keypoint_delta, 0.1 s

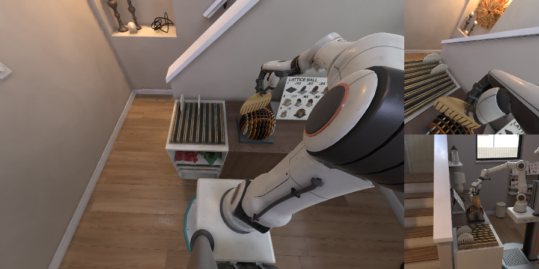R 305 459 559, -2 100 5, -35 -6 94, 0, tips 22 55 176, 34 76 178, 9 77 178, -14 60 80, -31 59 73. Base. Camera 811, 0 84 54, 100 0 0

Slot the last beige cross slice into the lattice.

R524499474500500502508501495t501512496i499495498m499493497r500500500l501500500 B500500500
